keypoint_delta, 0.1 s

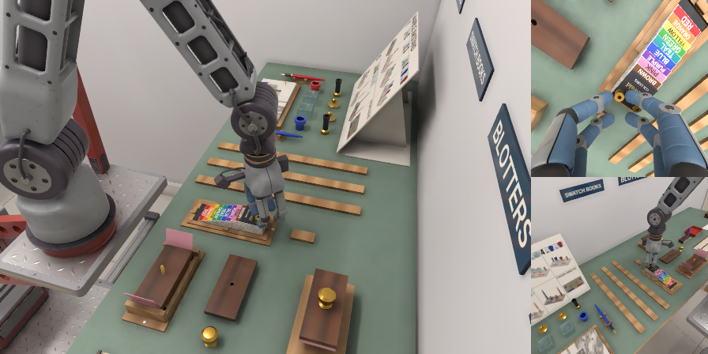R 2 591 578, 8 100 3, -38 0 93, 16, tips 18 -16 146, 18 16 146, -18 16 147, -18 -15 146. Base. Camera 1498, 0 65 76, 100 0 0

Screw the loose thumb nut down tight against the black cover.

R500500500497499504503499494t500504500i500496500m500496500r500503500 B500500500
